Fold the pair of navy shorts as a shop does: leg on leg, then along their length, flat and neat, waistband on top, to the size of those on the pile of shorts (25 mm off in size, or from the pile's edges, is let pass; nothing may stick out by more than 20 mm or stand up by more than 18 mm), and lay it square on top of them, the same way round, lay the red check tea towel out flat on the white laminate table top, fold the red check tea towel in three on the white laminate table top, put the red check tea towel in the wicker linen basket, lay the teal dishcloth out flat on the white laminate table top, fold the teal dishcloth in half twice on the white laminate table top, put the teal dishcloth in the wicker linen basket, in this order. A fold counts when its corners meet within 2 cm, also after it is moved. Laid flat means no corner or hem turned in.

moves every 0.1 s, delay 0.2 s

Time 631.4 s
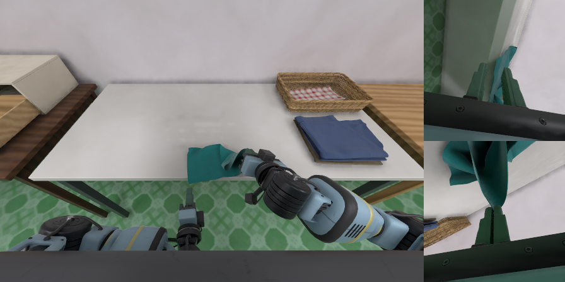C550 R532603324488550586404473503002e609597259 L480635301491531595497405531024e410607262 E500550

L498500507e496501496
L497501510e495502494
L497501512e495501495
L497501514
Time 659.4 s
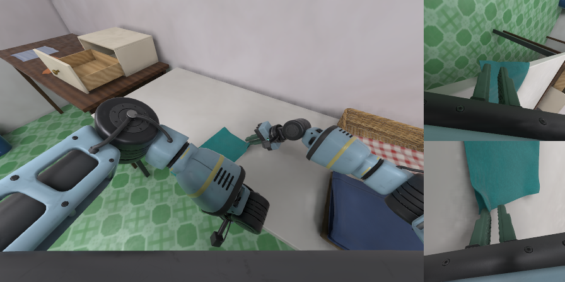C550 R542631358444574538439432541013e612579273 L491631294444574538438433541013e461550297 E500550

R503485497494500490500 L500485503494500490500
R500485498493500490500 L499485504493500490500
R500484498493500490500 L499484505493500491500
R500483498494500490500 L500483505494500491500
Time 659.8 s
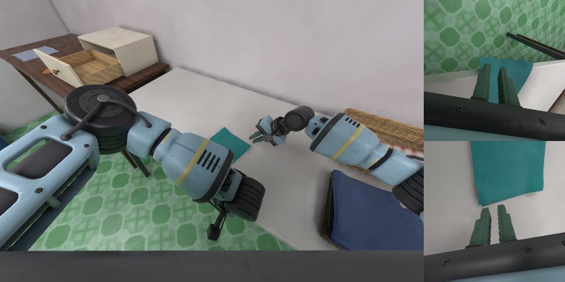C550 R545625356454583531430445546013e613573275 L492625294455584531430445546013e452545300 E500550

R500483497494500491500 L500483505494500491500e475487502
R500485498495500493500e492485512 L500486504495500493500
R500489499496500494500 L500490503496500495500
L500495502498500497500
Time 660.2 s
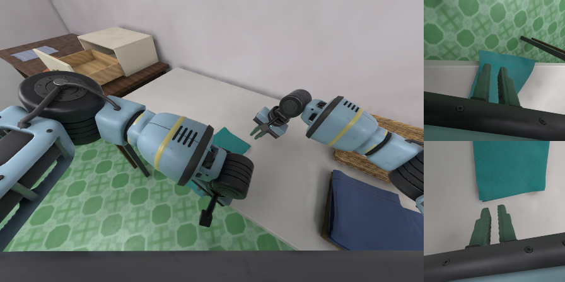C550 R545617354468592522423461551013e610567281 L492617296468592521423462551013e441540301 E500550

R500500499
hold
hold
hold
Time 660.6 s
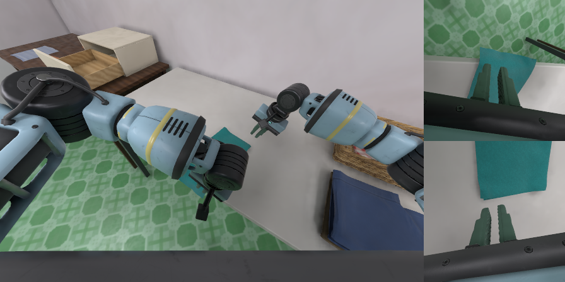C550 R545616354472594519422466552013e608564283 L492615297472594519422466552013e437538301 E500550

B500501499
B500504497
B499507494
B498511490
B498515486
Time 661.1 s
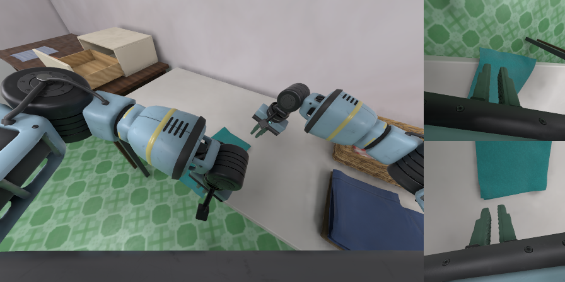C550 R545616354472594519422466552013e608564283 L492615297471594519422466552013e436538301 E500550

B498518483
B498521480
B497524477
B497527474
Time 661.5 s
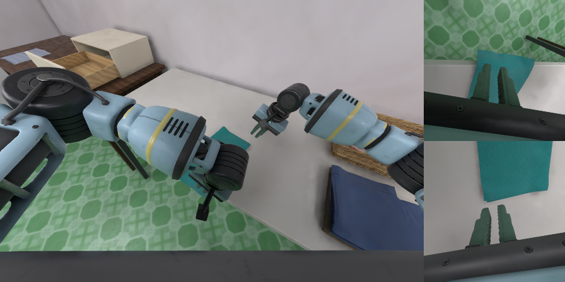C550 R545616354471594519422466552013e607564283 L492615297471594519422466552013e436538302 E500550

B497530472
B496532470
B496534469
B496536467
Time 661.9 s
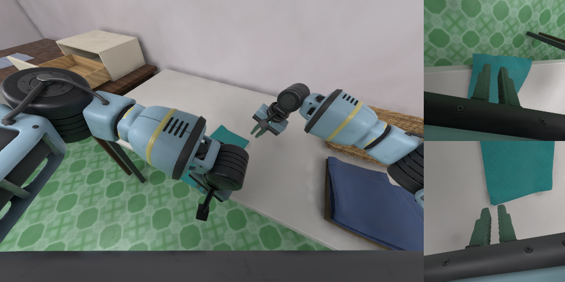C550 R545615354471594519422466552013e608564283 L492615297471594519422466552013e437538301 E500550

B496538465
B496538464
B496539464
B496539464
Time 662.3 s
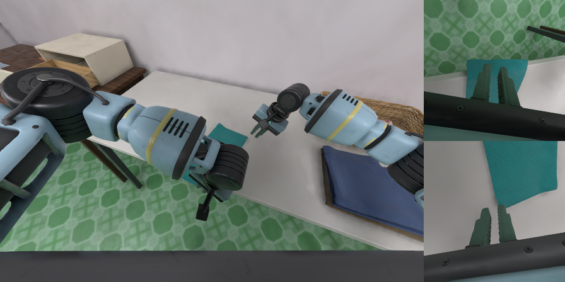C550 R545616354471594519422466552013e607564282 L492615297471594519422466552013e436538302 E500550

B496539464
B497538464
B497537465
B496536466
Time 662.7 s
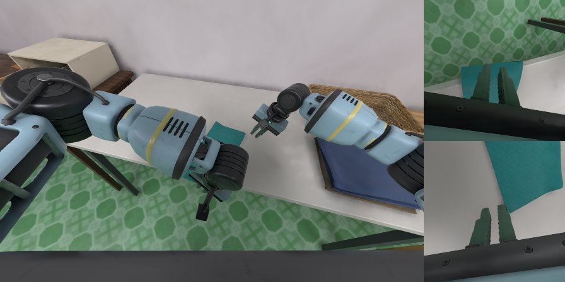C550 R545615354471594519422466552013e608564283 L492615297471594519422466552013e437538301 E500550

B496535468
B496533469
B497531471
B497529473
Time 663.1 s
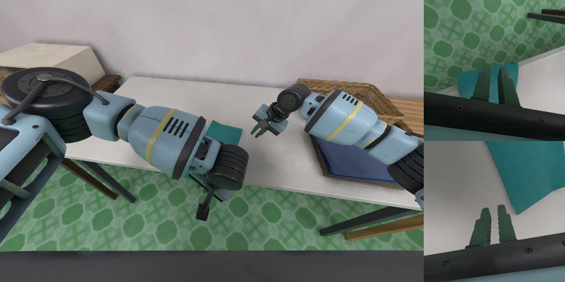C550 R545616354471594519422466552013e607564282 L492615297471594519422466552013e436538302 E500550

B497526476
B497522479
B498519482
L501500500 B498516485
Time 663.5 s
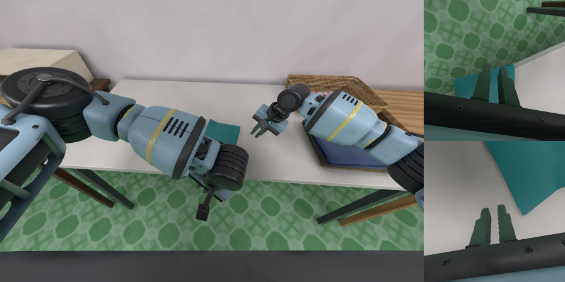C550 R545616354472594519422466552013e608564283 L492615297471594519422466552013e437538301 E500550

B499512489
B499508492
B499505496
hold
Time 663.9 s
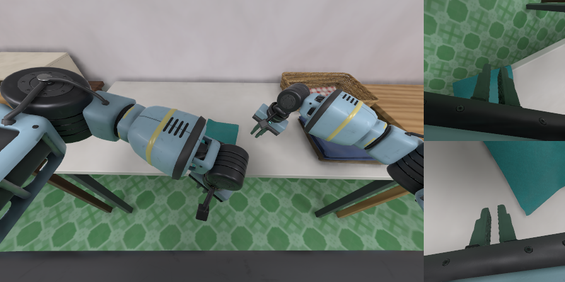C550 R545615354472594519422466552013e608564283 L492615297472594519422466552013e437538301 E500550

hold
hold
R501499497501497499527 L497499502500502500523
R502496493503493497500 L494499504500504500500
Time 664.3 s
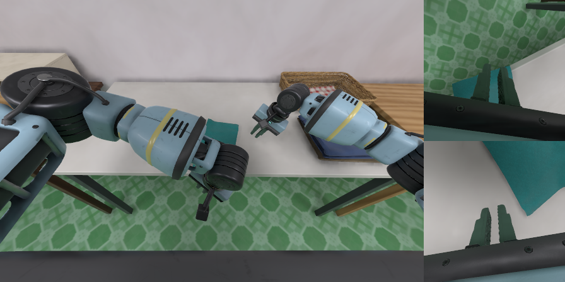C550 R545615354472594519422466552013e608564283 L492615297472594519422466552013e437538301 E500550

R504494489505488495500 L490498507500507500500
R506493486506485494500 L487497509500508500500
R506492484506484494500 L486497510500509500500
R506492484507483494500 L486498511500509500500
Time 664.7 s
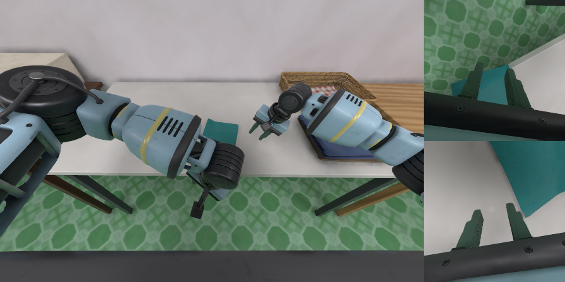C550 R546614352473594521416467542040e610563282 L490615298473594521425466557036e434537301 E500550

R505493483507483494500 L487498509500509500500
R504493482506484494500 L489498508500510500500
R503494483507484494500 L490499506501510501500
R502495483507485493500 L491501504503511502500
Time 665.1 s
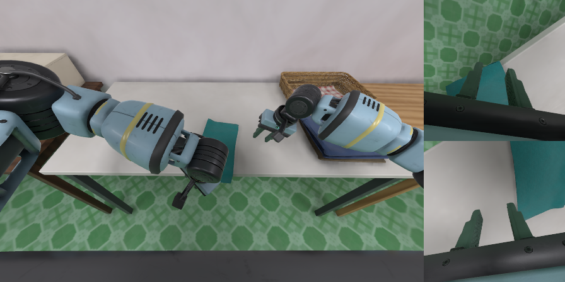C550 R548611344477594524405472517040e616561278 L484614303476594524433466566036e426535300 E500550

R501497484508487492500 L493502502506513502500
R501498486509489492500 L494502501509514502500
R500499486510490492500e507495494 L495503499510515503500
R499500486510491492500 L496503498510515503500
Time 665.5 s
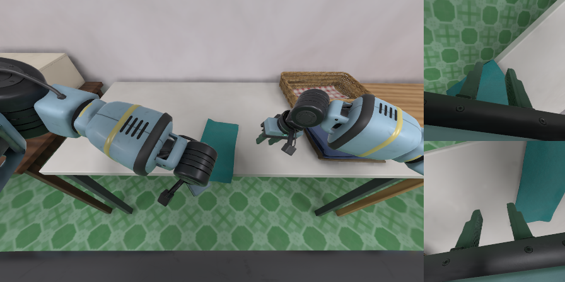C550 R549608337481594530402482493040e621559274 L480614305479592533446461575036e422534300 E500550

R498500485509490492500 L497503497510516503500e506496500
R498501483509490492500 L497504496511516503500
R497501482510490492500 L498504496511515503500
R496502481510490492500 L499504496510515503500
